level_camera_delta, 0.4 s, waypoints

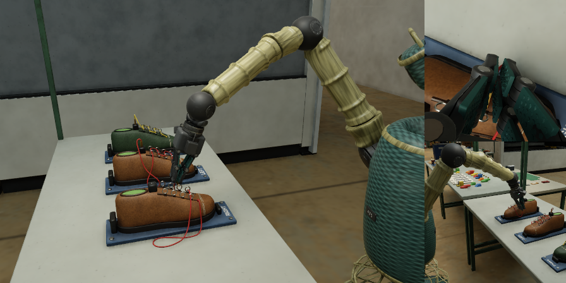R -117 487 1014, -35 94 -7, 89 35 28, 6. Camera 1426, 0 35 94, 100 1 0

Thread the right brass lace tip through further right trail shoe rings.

R505500489500502500494
